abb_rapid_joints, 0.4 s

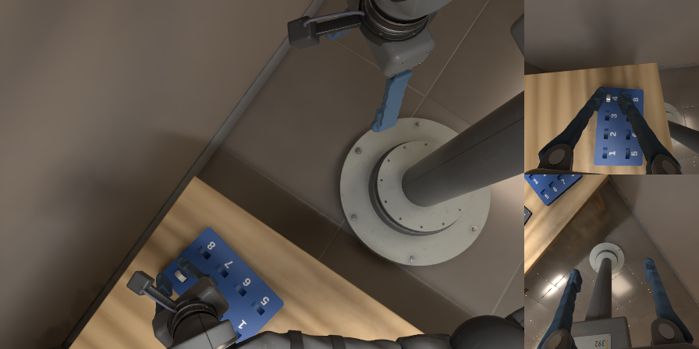R joints 110 41 -80 119 -111 128 -143, 391 -141 304, 0 0 -100, 0 -100 0, 124. L joints 78 4 -66 36 -120 85 -73, 745 -12 84, 15 -46 -87, -96 -29 -1, 26. Camera 604 33 890, -7 -17 -98, -92 40 0
T_ROB_R: MoveAbsJ [109.6,40.7,-80.0,118.8,-111.0,127.8,-143.3], vmax, fine, tool0;
T_ROB_R: g_MoveTo 124.0;
T_ROB_L: MoveAbsJ [77.7,3.9,-66.2,35.6,-119.8,85.4,-72.7], vmax, fine, tool0;
T_ROB_L: g_MoveTo 25.9;

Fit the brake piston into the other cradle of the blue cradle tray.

T_ROB_L: MoveAbsJ [75.7,4.0,-65.2,36.1,-120.5,81.7,-66.9], vmax, fine, tool0;
